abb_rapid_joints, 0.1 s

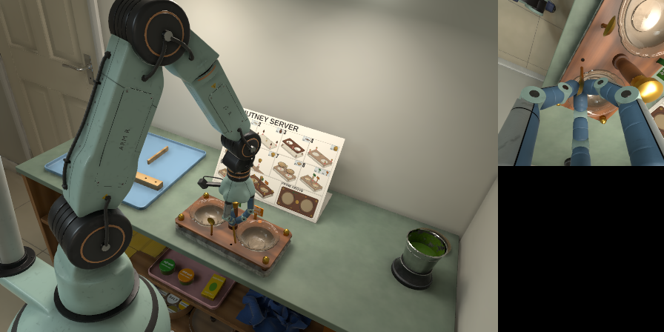R joints 20 14 130 4 31 -21, 334 -120 149, -1 0 -100, 100 -4 -1, 4, tips 0 -11 146, 10 5 145, -7 3 145. Torso joints 308. Base. Camera -315 -467 831, 74 36 -56, 48 -87 7
MoveAbsJ [19.6,14.1,130.0,3.7,31.2,-20.6], vmax, fine, tool0;
g_MoveTo 3.6;
Set_thumb [0.0,-10.7,145.9];
Set_index [9.7,4.7,145.4];
Set_middle [-7.2,3.3,145.3];
Set_torso [308.0];
Set_base [0.0,0.0,0.0];

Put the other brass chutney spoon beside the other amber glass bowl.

MoveAbsJ [20.5,15.6,127.6,5.8,34.9,-23.2], vmax, fine, tool0;
g_MoveTo 0.0;
Set_thumb [-1.0,1.7,139.2];
Set_index [7.9,-0.5,143.7];
Set_middle [-1.4,-4.6,140.8];
